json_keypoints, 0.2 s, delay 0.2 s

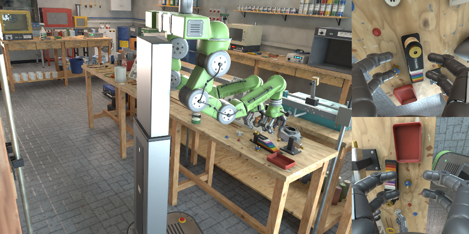R 477 -182 985, 13 1 -99, -96 -24 -13, 40, tips 18 -29 131, 18 28 131, -18 28 131, -18 -28 130. L 525 21 931, 15 -8 -99, 99 -4 15, 57, tips 19 36 136, 18 -37 137, -18 -37 137, -18 37 137. Base. Camera -502 -1263 1574, 35 86 -37, 93 -36 5
{"right": {"points": [462.2, -183.1, 1103.9, 506.4, -175.2, 988.7, 448.5, -189.5, 981.2], "thumb": [18.2, -28.5, 131.4], "index": [18.4, 27.6, 130.5], "middle": [-18.4, 27.8, 130.8], "ring": [-18.4, -27.7, 130.4]}, "left": {"points": [507.4, 30.5, 1048.9, 562.8, 19.3, 936.3, 487.0, 22.0, 924.9], "thumb": [18.6, 35.9, 136.2], "index": [18.4, -36.8, 136.8], "middle": [-18.4, -36.8, 137.0], "ring": [-18.4, 36.9, 136.9]}, "base": [0.0, 0.0, 0.000]}

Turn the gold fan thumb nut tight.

{"right": {"points": [462.4, -183.2, 1103.8, 506.8, -175.4, 988.5, 448.8, -189.7, 981.0], "thumb": [18.2, -28.4, 130.4], "index": [18.4, 27.9, 130.4], "middle": [-18.4, 27.7, 130.7], "ring": [-18.4, -27.9, 130.4]}, "left": {"points": [475.4, 34.9, 1071.0, 545.4, 27.2, 966.6, 472.3, 13.6, 946.9], "thumb": [18.5, 36.2, 136.5], "index": [18.4, -36.9, 136.9], "middle": [-18.4, -37.0, 137.2], "ring": [-18.4, 37.1, 137.0]}, "base": [0.1, -0.1, 0.000]}
